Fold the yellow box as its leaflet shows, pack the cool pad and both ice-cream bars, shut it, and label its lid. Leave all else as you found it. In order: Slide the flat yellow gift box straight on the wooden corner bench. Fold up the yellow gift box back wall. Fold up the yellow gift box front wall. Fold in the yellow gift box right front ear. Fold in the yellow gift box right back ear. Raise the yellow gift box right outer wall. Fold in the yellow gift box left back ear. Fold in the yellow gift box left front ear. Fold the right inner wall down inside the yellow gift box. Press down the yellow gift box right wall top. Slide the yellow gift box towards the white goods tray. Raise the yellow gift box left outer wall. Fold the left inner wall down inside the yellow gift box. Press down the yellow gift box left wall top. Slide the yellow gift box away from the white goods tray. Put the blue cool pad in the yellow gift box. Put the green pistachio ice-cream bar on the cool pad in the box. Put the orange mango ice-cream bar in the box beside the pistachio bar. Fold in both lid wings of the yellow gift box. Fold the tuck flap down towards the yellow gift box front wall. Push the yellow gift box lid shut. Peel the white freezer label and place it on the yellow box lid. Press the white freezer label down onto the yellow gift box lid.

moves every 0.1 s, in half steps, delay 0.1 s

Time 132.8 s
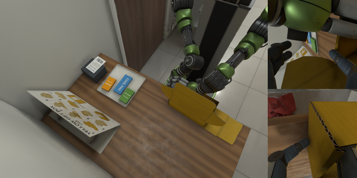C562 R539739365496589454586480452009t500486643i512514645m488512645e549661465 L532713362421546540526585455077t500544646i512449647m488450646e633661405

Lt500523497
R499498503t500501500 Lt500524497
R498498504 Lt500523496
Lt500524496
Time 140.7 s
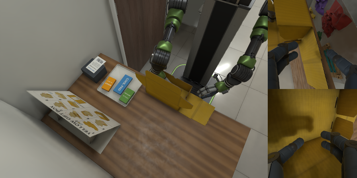C562 R521734367536583458574447458034t500474645i512525647m488525647e544660462 L574740359415550481548587511059t500539645i512462647m488462646e653658432

R501532502 L478484474
R502522503 L488466486
R502514503 L493446493500506500500
R502510503t500497501 L491434494500512500500
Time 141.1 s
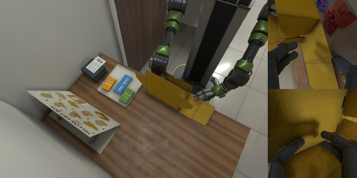C562 R521739367536583458574446459032t500476644i512525647m488525647e544660461 L570738355416550481549587511060t500540645i512462647m488462646e651659430

L484430491500524500500
Rt500494502 L480432492500534500500
Rt500493502 L473436496500542500500t500497500
Rt500492502 L471440503500548500500
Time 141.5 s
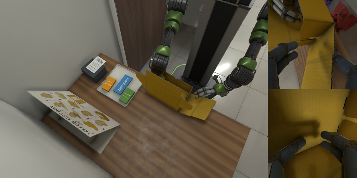C562 R521739367536583457574447459030t500478644i512525647m488525647e543660461 L568727354414550493550586504062t500541646i512462647m488462646e649659427

Rt500491503 L466444511500550500500t500496500
Rt500490503 L465448519500550500500
Rt500489503 L460454527501550502500
Rt500488503 L456458532501548502500t500496499
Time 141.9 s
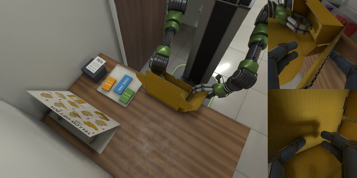C562 R521739367536583458574447459031t500478645i512525647m488525647e543660461 L562718356415550517549586490061t500540646i512462647m488462646e645661420

Rt500488503 L453468537500540500500
Rt500487503 L451478538500530500500
Rt500486503 L459488533500518500500t500498500
L472494524t500499500
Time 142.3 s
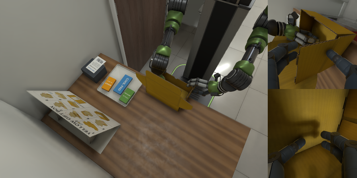C562 R521739366536583458574447459031t500477645i512525647m488525647e543660461 L555713362421551535546586479059t500538645i512462647m488462646e642661415

Rt500486502
Rt500487502 Lt500496501
hold
Lt500495501
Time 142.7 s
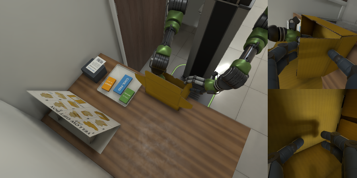C562 R521738366536583458574447459035t500473645i512525647m488525647e543660461 L553712364422551537546586478062t500541645i512462647m488462646e642661414

L493502500t500494500
L499502496t500494500
L518506480t500493500
L541508465
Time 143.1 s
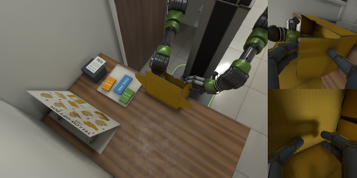C562 R521738366536583458574447459035t500473645i512525647m488525647e543660461 L554712363422551537546586478061t500540645i512462647m488462646e642661414

Rt500488503 L563514450
L574520445500500500500
L575528444t500500501
Rt500486503 L573534448500500500500t500501500
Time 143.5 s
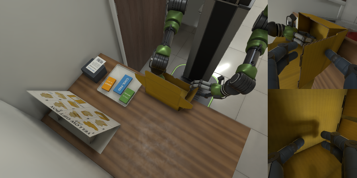C562 R521738367536583458574447459034t500475645i512525647m488525647e543660461 L563715355422550537545586478055t500535646i512462647m488462646e640661413

L563536454t500503500
L553532464t500503499
L533522478t500503500
Rt500486503
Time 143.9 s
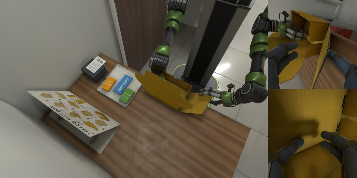C562 R521738367536583458574447459034t500474645i512525647m488525647e543660461 L574720348422550537545587479058t500538645i512462647m488462646e639661410

L505504497t500501500
hold
hold
Rt500485502
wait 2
L499500498
hold
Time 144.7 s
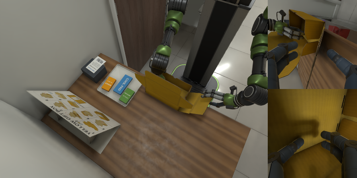C562 R521738367536583458574447459034t500474646i512525647m488525647e543660461 L575721347422550537545586478060t500539645i512462647m488462646e639661410

hold
hold
L514496488499500503500t500499500i500501500
L529494475498500504500t500494500i500504500m500504500
L548490460495500506500t500497500i500503500m500503500
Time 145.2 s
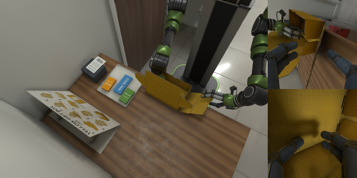C562 R521738367536583458574447459034t500474645i512525647m488525647e543660461 L576721346421550537545587478059t500539645i512463647m488462646e639661409

Rt500485502 L558490453493502507500t500492499i500506500m500506500
L557498452491502508500t500482495i500515497m500515497
L548514457492500510500t500495500i500505500m500505500
L529538468491500511500t500499500i500502500m500502500
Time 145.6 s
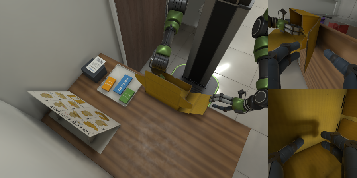C562 R521738367536583458574447459035t500474645i512525647m488525647e543660461 L585720339420548535541588475035t500525643i512473645m488473645e639661406

L508556480491498511500t500506502i500497501m500498501
L483552497491498508500m500499501
L462532511492498506500t500502501
L445506523492500503500
